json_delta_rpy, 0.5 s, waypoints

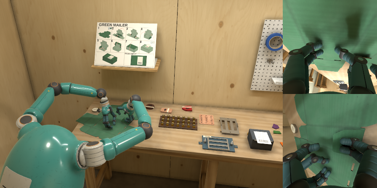R 654 -19 851, 12 56 -82, 8 -83 -55, 46, tips 0 -32 129, 12 31 131, -12 31 130. L 556 4 840, -6 -35 -93, 100 0 -7, 30, tips 0 21 143, 12 -27 144, -12 -25 146. Base. Camera -609 -904 1863, 76 44 -47, 49 -87 -2

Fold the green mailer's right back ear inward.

{"right": {"position": {"x": 2.1, "y": 0.6, "z": -8.1}, "rotation": {"roll": 0.8, "pitch": 0.3, "yaw": -0.3}, "grip": 0.32, "thumb": {"thumb_x": 0.0, "thumb_y": 4.0, "thumb_z": 0.0}, "index": {"index_x": 0.0, "index_y": -5.0, "index_z": 0.0}, "middle": {"middle_x": 0.0, "middle_y": -4.7, "middle_z": 1.0}}, "left": {"position": {"x": 0.3, "y": 0.9, "z": -16.9}, "rotation": {"roll": 0.1, "pitch": 0.1, "yaw": -0.2}, "grip": 0.27, "thumb": {"thumb_x": 0.0, "thumb_y": 4.4, "thumb_z": 2.0}, "index": {"index_x": 0.0, "index_y": 0.7, "index_z": 2.1}, "middle": {"middle_x": 0.0, "middle_y": 0.7, "middle_z": -0.1}}, "base": {"forward": 0.0, "left": -0.2, "turn_left": 0.0}}
